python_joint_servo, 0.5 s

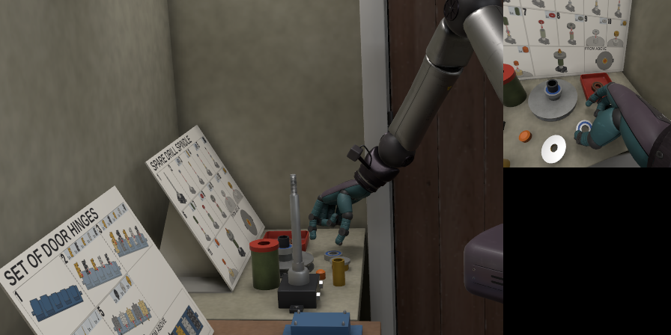R joints 21 51 9 93 74 30 -81, 623 -6 51, -6 44 -90, 99 14 0, 34, tips 14 13 124, 16 81 126, 7 43 74, -10 40 66, -22 39 59. Torso joints 674. Base. Camera -563 1080 559, 78 -59 -21, -61 -79 -7
arm.servo_j([0.374, 0.890, 0.150, 1.616, 1.286, 0.523, -1.414])
arm.gripper.move(0.034)
arm.move_thumb(0.014, 0.013, 0.124)
arm.move_index(0.016, 0.081, 0.126)
arm.move_middle(0.007, 0.043, 0.074)
arm.move_ring(-0.010, 0.040, 0.066)
arm.move_little(-0.022, 0.039, 0.059)
torso.move(0.674)
base.move(0.000, 0.000, 0.000)

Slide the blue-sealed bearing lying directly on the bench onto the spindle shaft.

arm.servo_j([0.418, 0.916, 0.154, 1.617, 1.292, 0.566, -1.457])
arm.gripper.move(0.035)
arm.move_thumb(0.015, 0.013, 0.124)
arm.move_middle(0.007, 0.044, 0.073)
